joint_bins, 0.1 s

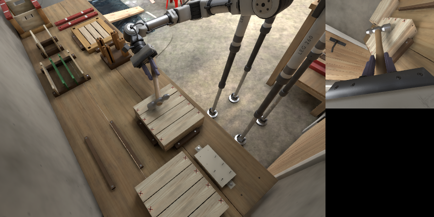R joints 88 65 -84 89 -49 85 -46, 675 -157 111, 12 91 -39, 76 -33 -55, 27. Torso joints 651. Base. Camera 932 329 686, -27 -47 -84, -81 59 -7

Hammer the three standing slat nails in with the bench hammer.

133 126 128 136 121 122 122 3 128 128 128 128
